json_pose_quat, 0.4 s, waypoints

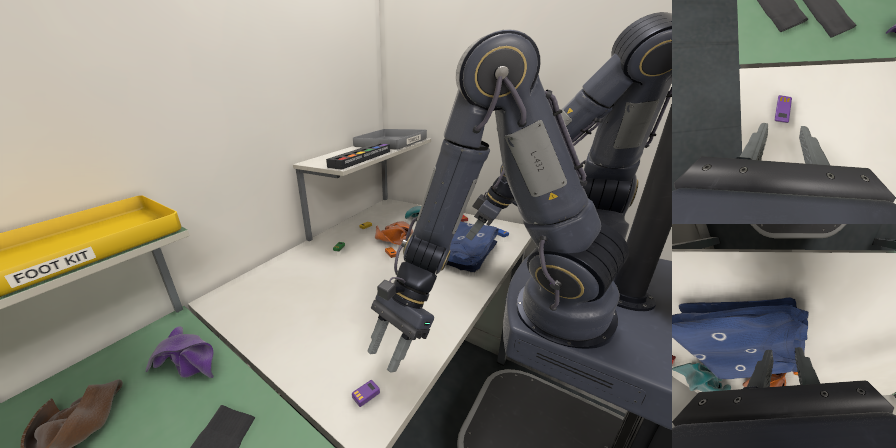R 325 -86 123, 44 4 -90, -8 100 0, 31. L 303 422 70, 13 50 -86, 98 -19 4, 45. Base. Camera 36 784 563, 65 -65 -41, -73 -67 -9
{"right": {"position": [0.325, -0.086, 0.123], "rotation": [0.225, -0.041, 0.973, 0.009], "gripper": 0.031}, "left": {"position": [0.303, 0.422, 0.070], "rotation": [0.156, -0.740, -0.618, -0.218], "gripper": 0.045}, "base": [0.000, 0.000, 0.000]}

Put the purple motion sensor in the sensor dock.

{"right": {"rotation": [0.225, -0.041, 0.973, 0.010]}, "left": {"position": [0.300, 0.430, 0.060], "rotation": [0.184, -0.748, -0.593, -0.234]}}
